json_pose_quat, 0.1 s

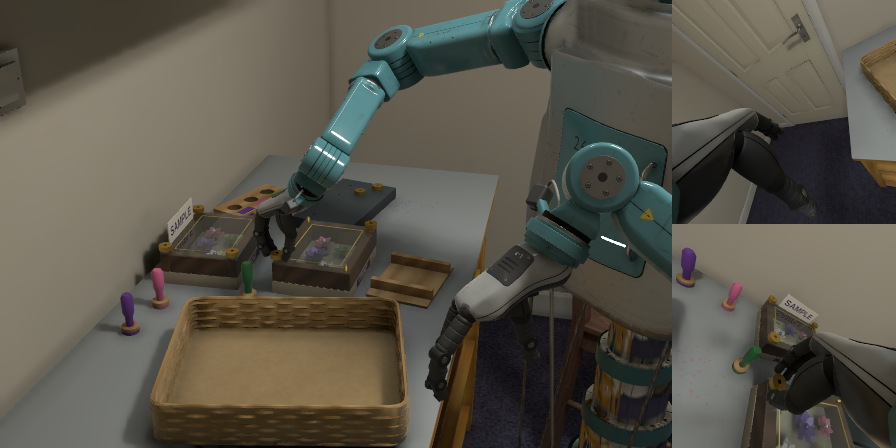R 438 -465 865, 0 0 -100, 39 -92 0, 26, tips 15 27 124, 24 68 125, 5 68 125. L 478 233 1056, 0 0 -100, -100 0 0, 96, tips 15 12 123, 21 -106 124, 4 -106 125. Base. Camera 917 809 1547, -39 -82 -42, -90 43 -1
{"right": {"position": [0.438, -0.465, 0.865], "rotation": [0.002, 0.980, 0.199, -0.001], "gripper": 0.026, "thumb": [0.015, 0.027, 0.124], "index": [0.024, 0.068, 0.125], "middle": [0.005, 0.068, 0.125]}, "left": {"position": [0.478, 0.233, 1.056], "rotation": [0.001, 0.707, -0.707, 0.001], "gripper": 0.096, "thumb": [0.015, 0.012, 0.123], "index": [0.021, -0.106, 0.124], "middle": [0.004, -0.106, 0.125]}, "base": [0.000, 0.000, 0.000]}

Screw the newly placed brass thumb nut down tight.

{"right": {"position": [0.437, -0.466, 0.865], "rotation": [0.002, 0.901, 0.434, 0.000], "gripper": 0.021, "thumb": [0.015, 0.031, 0.124], "index": [0.024, 0.063, 0.125], "middle": [0.006, 0.064, 0.125]}, "left": {"rotation": [0.000, 0.707, -0.707, 0.000]}}
